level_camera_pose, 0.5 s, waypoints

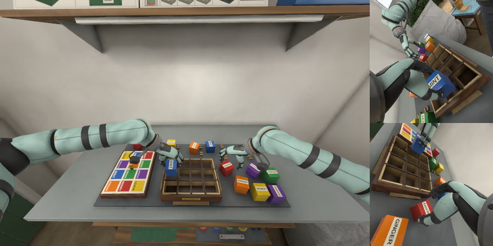R 189 439 337, 1 100 0, -80 1 60, 58, tips 13 4 104, 20 74 105, 6 75 105. L -57 418 317, 1 100 7, -100 1 0, 42, tips 12 -10 104, 20 -65 105, 6 -65 105. Base. Camera 539, 0 56 83, 100 1 0
R547610334501600500420501560058t500500500i500500500m500500500 L486605329501600507400501500042t500500500i500500500m500500500 B500500500

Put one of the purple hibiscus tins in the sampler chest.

R575612337500600499437500578058 L486606329502600507400502500028t500494499i499502499m500503499
